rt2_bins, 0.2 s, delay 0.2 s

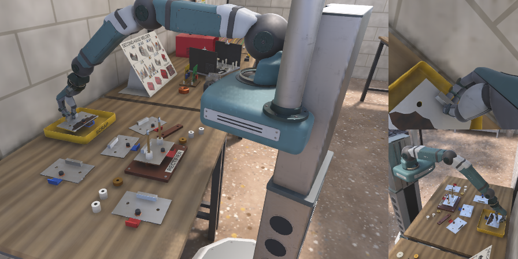R 778 150 55, -6 -5 -100, 97 23 -7, 7, tips 15 38 124, 24 60 125, 7 60 125. Base. Camera -179 687 552, 48 -73 -49, -83 -56 2

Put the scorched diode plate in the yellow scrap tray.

0 128 128 121 128 128 128 255 128 128 128 128 128 128 128 128 128 128 128 128
